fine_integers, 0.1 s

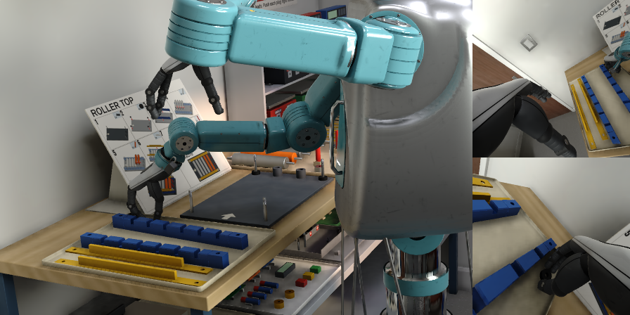R 605 -213 19, 0 0 -100, 99 -17 0, 25, tips 15 25 125, 21 65 125, 4 65 125. L 411 89 336, 0 0 -100, -100 0 0, 96, tips 15 12 123, 21 -106 124, 4 -106 125. Base. Camera 69 1481 623, 18 -95 -26, -98 -16 -8
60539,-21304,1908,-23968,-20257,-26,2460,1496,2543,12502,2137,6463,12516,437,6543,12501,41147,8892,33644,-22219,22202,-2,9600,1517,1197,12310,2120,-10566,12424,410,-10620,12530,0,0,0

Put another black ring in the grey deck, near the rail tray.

60598,-21376,1702,-23995,-20266,-27,594,1502,3160,12387,2129,5978,12529,437,6134,12501,41218,8873,33626,-22220,22198,14,9600,1517,1196,12310,2120,-10566,12424,410,-10620,12530,-2,-19,0
